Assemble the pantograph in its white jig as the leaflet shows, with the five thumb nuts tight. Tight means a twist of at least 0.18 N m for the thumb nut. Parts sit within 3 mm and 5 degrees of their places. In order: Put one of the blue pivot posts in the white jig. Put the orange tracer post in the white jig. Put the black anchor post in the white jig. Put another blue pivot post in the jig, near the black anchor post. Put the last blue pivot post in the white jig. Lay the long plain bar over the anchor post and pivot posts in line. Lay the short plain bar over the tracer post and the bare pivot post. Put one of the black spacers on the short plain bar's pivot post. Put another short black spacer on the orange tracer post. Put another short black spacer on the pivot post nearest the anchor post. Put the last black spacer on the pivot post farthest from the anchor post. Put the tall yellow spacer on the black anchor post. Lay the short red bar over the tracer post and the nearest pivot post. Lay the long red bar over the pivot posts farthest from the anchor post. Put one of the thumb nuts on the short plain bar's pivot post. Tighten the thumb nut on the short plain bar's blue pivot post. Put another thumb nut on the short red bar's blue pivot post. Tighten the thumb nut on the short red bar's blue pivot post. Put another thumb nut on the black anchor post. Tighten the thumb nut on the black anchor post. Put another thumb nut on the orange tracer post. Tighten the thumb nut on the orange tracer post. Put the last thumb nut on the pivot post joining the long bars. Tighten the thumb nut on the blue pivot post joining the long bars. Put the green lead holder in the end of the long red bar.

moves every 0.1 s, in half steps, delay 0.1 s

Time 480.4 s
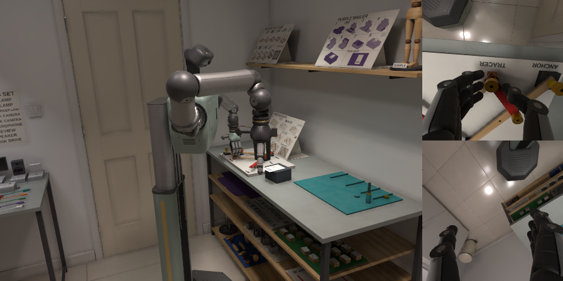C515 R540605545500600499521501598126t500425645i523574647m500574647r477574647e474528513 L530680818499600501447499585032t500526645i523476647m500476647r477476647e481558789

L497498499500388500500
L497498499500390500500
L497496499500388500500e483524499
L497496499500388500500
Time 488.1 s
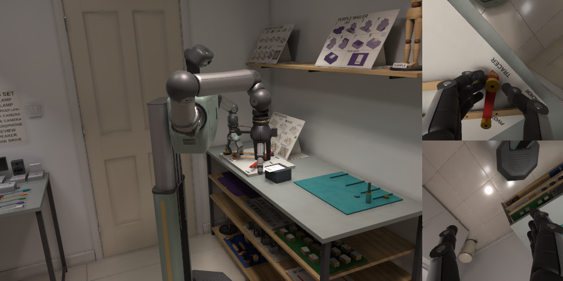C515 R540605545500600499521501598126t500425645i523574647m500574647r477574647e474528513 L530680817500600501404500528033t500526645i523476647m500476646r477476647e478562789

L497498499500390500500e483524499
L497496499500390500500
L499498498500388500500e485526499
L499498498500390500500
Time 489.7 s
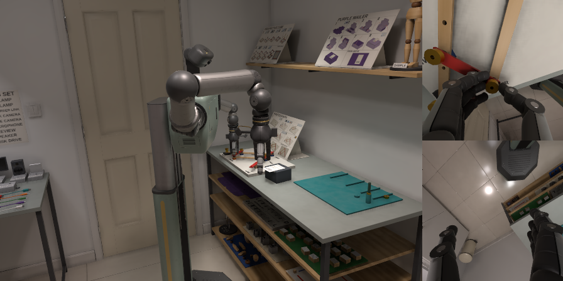C515 R540605545500600499521501598126t500425645i523574647m500574647r477574647e474528513 L530680817500600501489501401021t500518644i523487645m500480647r477487645e472573788

L498498501500534500500t500490497e503500501
L498498501500578500500i500501500m500510497r500501500
L498498501500604500500r500501500
L498498501502610499500t500490497i500502500m500510497
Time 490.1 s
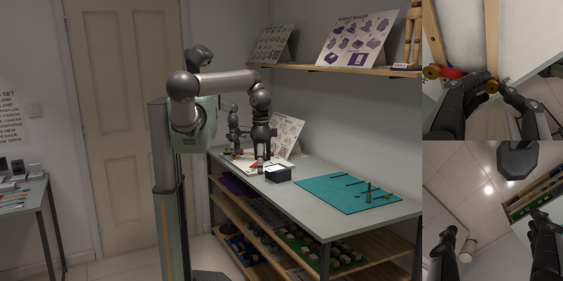C515 R540605545500600499521501598126t500425645i523574647m500574647r477574647e474528513 L529680817499600500453500411020t500518644i523488645m500481647r477488645e472572788

L498498501501612497500r500501500
L501498502499614498500i500501500e513478502
L501498502500612500500t500491497
L501498502500612500500t500492497i500499500m500509497r500499500
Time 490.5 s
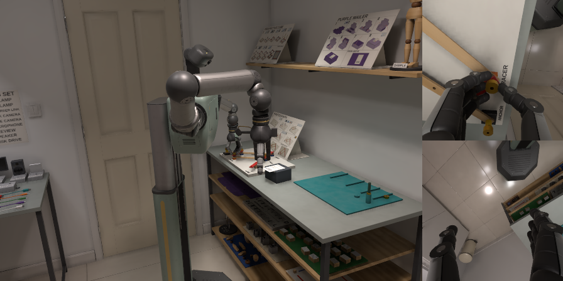C515 R539605545500600499521501598126t500425645i523574647m500574647r477574647e474528513 L529680817500600500401500484020t500518645i523489645m500481647r477489645e476565789

L501500502500614500500t500493498m500508498
L502500499499612498500i500498501e515482501
L500498500501612497500t500494498
L500498500502612499500
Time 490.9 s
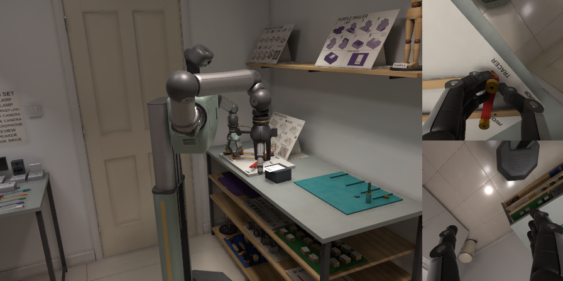C515 R540605545500600499521501598126t500425645i523574647m500574647r477574647e474528513 L529680817500600500416500554020t500518645i523488645m500481647r477488645e479561789

L500500500500612500500
L500500500500614500500r500500501
L500498500500610500500e516484499
L499500498502610499500t500495499m500508498r500499501
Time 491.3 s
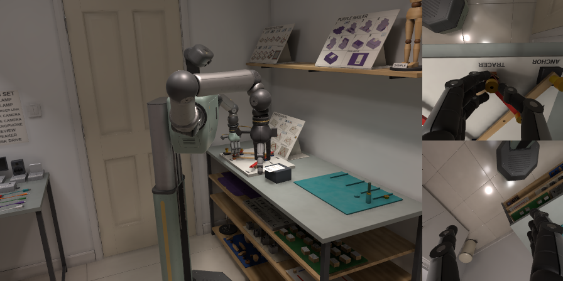C515 R540605545500600499521501598126t500425645i523574647m500574647r477574647e474528513 L530680818499600500484500599020t500518645i523487646m500481647r477487645e484556789

L499500498501612497500m500507498
L497500499500610500500t500496499i500499500m500506498
L499500498500612500500t500497499r500499500e518486498
L499500498500612500500i500498500
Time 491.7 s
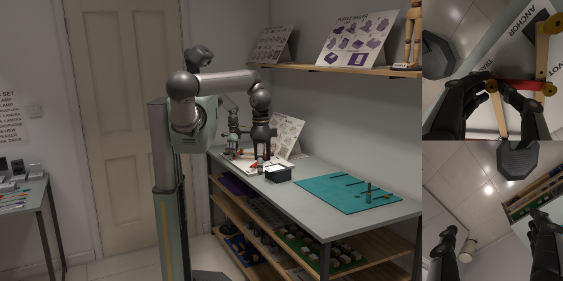C515 R540605545500600499521501598126t500425645i523574647m500574647r477574647e474528513 L530680818499600501570500572020t500518645i523487646m500480647r477487646e489551788

L497498499499610498500t500498499r500499500
L497500499499610498500
L497500499501610497500t500497499m500508498
L497498499501610497500t500495499i500501500m500509498r500501500e516488497
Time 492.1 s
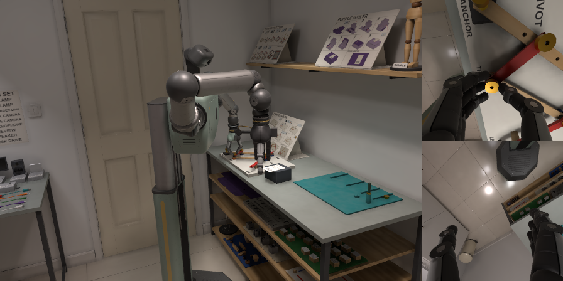C515 R540605545500600499521501598126t500425645i523574647m500574647r477574647e474528513 L530680817500600501600500498021t500518645i523485646m500481647r477486646e493548788

L497498499500612500500t500494498i500502499m500509497
L497500499500610500500t500493498i500502500
L497500499499610498500t500494498m500507498
L497498499499608498500t500495498m500506498e518490496
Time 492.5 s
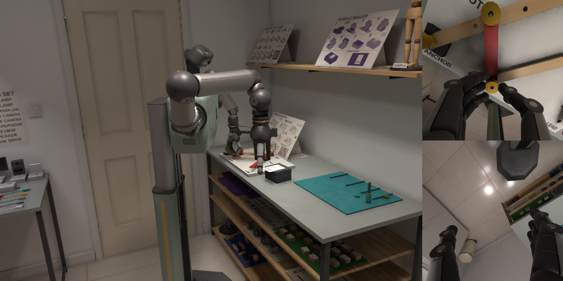C515 R540605545500600499521501598126t500425645i523574647m500574647r477574647e474528513 L530680817500600500565501424020t500518645i523487645m500481647r477487646e498545787

L496498499502578499500t500498499m500503499
L497500499500534500500t500501500i500499500m500501500
Lm500499500r500499500
Lt500501500i500498500r500498500
